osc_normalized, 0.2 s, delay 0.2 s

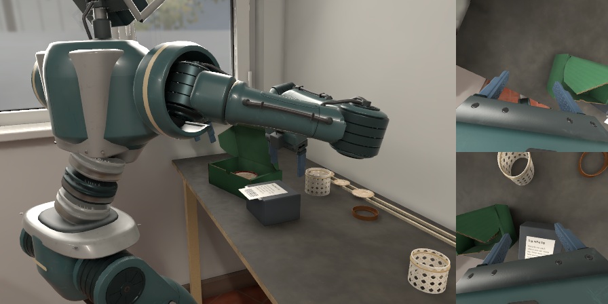R 408 -238 134, 26 8 -96, -21 -97 -14, 90. L 500 161 135, 19 -17 -97, -20 -97 13, 90. Base. Camera -416 -701 454, 74 61 -29, 63 -78 -2

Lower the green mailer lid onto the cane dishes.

[0.124, 0.106, 0.047, 0.073, -0.053, 0.003, -0.64, 0.065, -0.142, 0.038, -0.078, -0.012, 0.010, -0.64, 0.000, 0.000, 0.000]
